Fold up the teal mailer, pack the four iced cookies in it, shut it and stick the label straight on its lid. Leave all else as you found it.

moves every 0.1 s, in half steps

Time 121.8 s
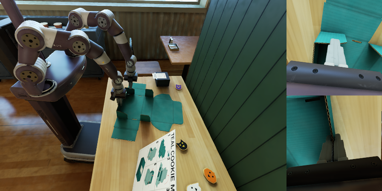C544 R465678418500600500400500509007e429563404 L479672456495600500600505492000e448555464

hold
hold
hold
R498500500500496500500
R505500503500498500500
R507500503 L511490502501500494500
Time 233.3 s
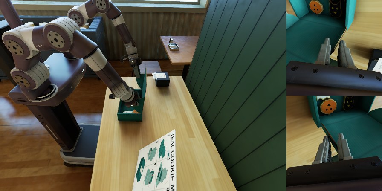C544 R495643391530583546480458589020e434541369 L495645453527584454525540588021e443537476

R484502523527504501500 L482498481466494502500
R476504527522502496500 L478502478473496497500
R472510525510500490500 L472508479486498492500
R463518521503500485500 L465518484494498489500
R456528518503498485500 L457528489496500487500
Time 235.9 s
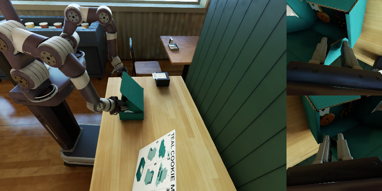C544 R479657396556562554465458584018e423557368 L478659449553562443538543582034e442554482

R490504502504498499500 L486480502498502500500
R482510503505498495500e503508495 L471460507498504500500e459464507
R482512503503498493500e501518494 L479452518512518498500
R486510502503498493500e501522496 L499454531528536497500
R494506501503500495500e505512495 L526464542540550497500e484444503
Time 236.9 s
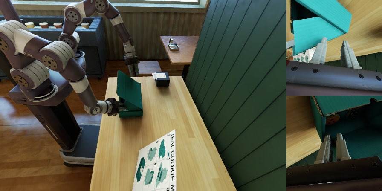C544 R477660396559558556462459583015e424560367 L488646460522584450585509552034e441539480

L568500449513556494500
L531500468506526497500
hold
hold
L496498499
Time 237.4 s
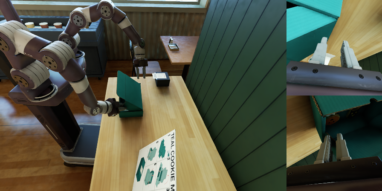C544 R477660396559558556462459583015e424560367 L500646452508588452597503523034e448544476

R498500500500500500500
hold
hold
hold
R498498500
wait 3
R500500498500500498500 L511500472504512497500
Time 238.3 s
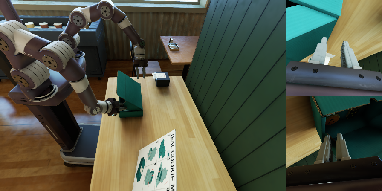C544 R477660396559558556462459583015e423560367 L500646452508587452597503523034e448544476

R499500496 L522504443508522497500
Re506502499 L516510418506518497500
R500500498500500500500 L500514407
L491514404
L485514413
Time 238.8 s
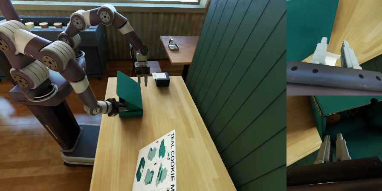C544 R477660396560558555462460583015e424560367 L502649432504589455599501512034e451548463

L476520445
L470524479
L477516496
hold
hold
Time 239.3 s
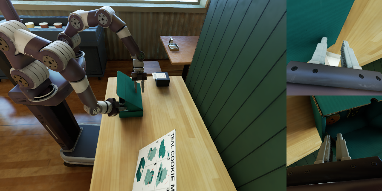C544 R477660396560558555462460583015e424560367 L497654424505589454599501512034e450550458

hold
R498500498500500500520
hold
R498498500
hold
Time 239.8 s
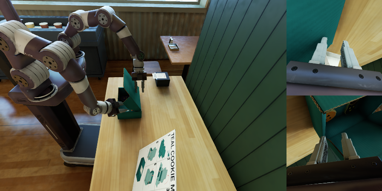C544 R477660396560558555462460583035e424560367 L498653424505589454599501512034e450549458

R492490501
R484478499
R475468494
R470462493498500502500
R473464484496500511500 L492502501
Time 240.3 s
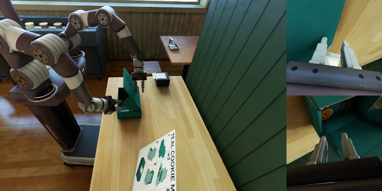C544 R471653394559559554463460584035e419554367 L497653424505589454599501512034e450549458

R475466472490498524500 L482510501
R476472466484496535500 L472520501
R475478464483496542500 L470526501502500498500
R466486478485496543500 L474526503501500494500
R452496502487498543500 L476528502501502494500
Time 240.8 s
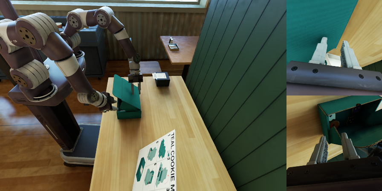C544 R463648387534581548474459588035e418538366 L491658424507589454599499513034e449550458

R447504520492498536500 L478530502501502494500
R454506526497498527500 L480534503501500494500
R465512541500500520500 L482536503501500494500
R475522565500500514500 L486534502501500494500
R481528589500500510500 L490528504501502494500
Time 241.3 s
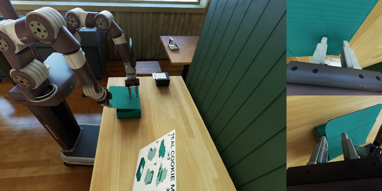C544 R454652399516587546483457589035e423535373 L488667424512588454599494513034e448555457

R481530601499500508500 L494514503
R482532605499500508500e514528571
R481536601499500508500e519532574 L496502503502500500500
R486542580501500506500
R491550542
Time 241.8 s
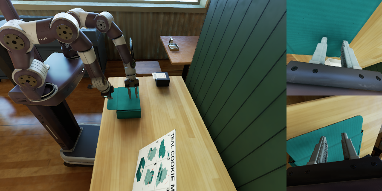C544 R450661423510589545486457589035e426543391 L487668424512588454599493512034e447556457

R497542515 L498494500
R498522502502500500500 L498482500
R500504500 L498476498
hold
L500496500
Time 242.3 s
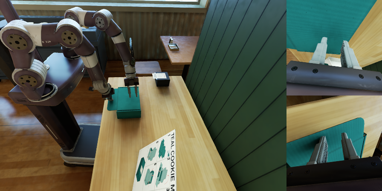C544 R450667425509588546486456589034e428549392 L487665424512588455599492512034e446553457

hold
hold
hold
R493500497500496500500 L507498495499476508540
R487500496500494500500 L518498489497452517540
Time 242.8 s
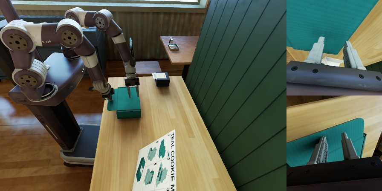C544 R449667424508589546484456588034e428549392 L489665424514589456597497524061e447553457

R481500493500494500500 L526500485498440521540
R479500494500494500500 L528500485498436521520
R479500494500492500500 L526498485496432521500
R481500495500494500500 L524500486496432521500
R485500495500494500500 L522508486498438521500
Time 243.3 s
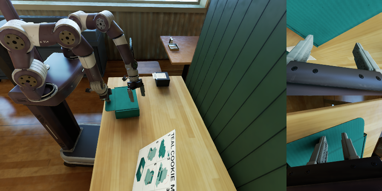C544 R445667423506589546479456587034e427548391 L496666420520591464565515574094e449553451

R489502496 L514516487497448519500
R493506497 L498524490498468511500
R496512499 L483528497
R496524499501500496500 L484518499
R494536499501500494500
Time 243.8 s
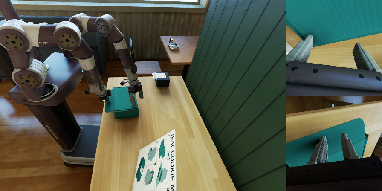C544 R444670422508588547477456587034e426551391 L495671418521592467549520585094e451557448

R492548499501500494500 L496502501
R489554498499500494500 L498504500502500500500
R494552501501500494500
R496556501501500494500
R507548503502500489500e503550504 L502504500498500502500
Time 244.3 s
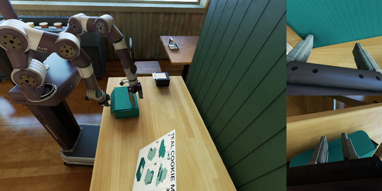C544 R444680422516587547472458586033e423561391 L495671418520592467548520585094e451557448

R515526503503500483500e503530506 L502500500496500503500
R524508508502500479500e499518504 L502496500493500505500
R523486504502500477500e494500501 L498490500487500508500
R523468504502500479500e498484500 L494490503486498513500e506500511
R521458504503500483500 L494490501484498513500
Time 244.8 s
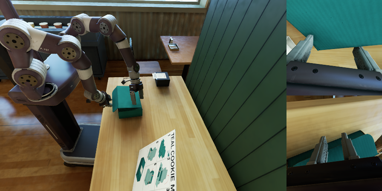C544 R449679423531582549465462586035e423564391 L496670418514590458546531583094e453558451

R523448504 L496492501484498513500
R523446504 L498494502484498513500
R527452503500500502500 L498492502486496513500
R531460505499500506500 L496492503488498510500
R531474505498500513500 L494496501491498508500
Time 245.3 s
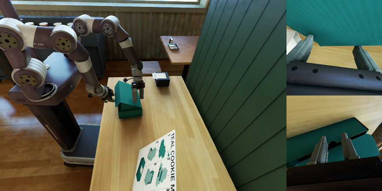C544 R454668423530582549465462586034e422554390 L496668418507585448541546579094e455560456

R531488505498502514500 L494500501495500505500
R527500501498502514500
R518506501498500514500 L494504501504502499500
R514506500498500514500 L490506514509502494500
R512504500498502514500 L488510526515504491500
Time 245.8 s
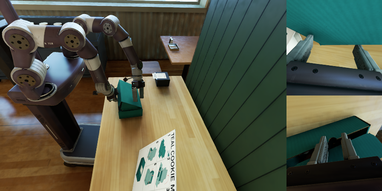C544 R459667424516586548472458586033e431552391 L496667420508585447540545579094e455560457

R510504500498502513500 L486516533521506490500
R508506499497500509500 L486522535524506488500
L486522527522506486500
R502506502500502498500 L493512516520504486500
L494508509
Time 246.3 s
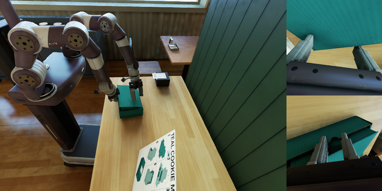C544 R459668424512588546475458587034e434551392 L495670425517590460546528584094e453557455

hold
L492504503504502501500
hold
hold
R498496502503498495500 L494504503504502499500
